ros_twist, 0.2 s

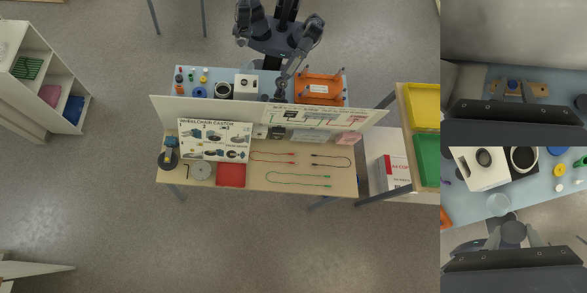R 390 -211 282, 0 1 -100, 0 -100 -1, 52. L 719 119 67, 69 14 -71, 20 -98 0, 30. Base. Camera 1554 13 1570, -34 -11 -93, -29 96 -1

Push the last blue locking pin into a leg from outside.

right_twist: {linear: {x: 0.000, y: 0.000, z: 0.000}, angular: {x: 0.00, y: 0.00, z: 0.00}}
right_gripper: {position: 0.042}
left_twist: {linear: {x: 0.002, y: -0.001, z: -0.004}, angular: {x: 0.00, y: 0.00, z: 0.00}}
left_gripper: {position: 0.030}
cmd_vel: {linear: {x: 0.000, y: 0.000}, angular: {z: 0.00}}
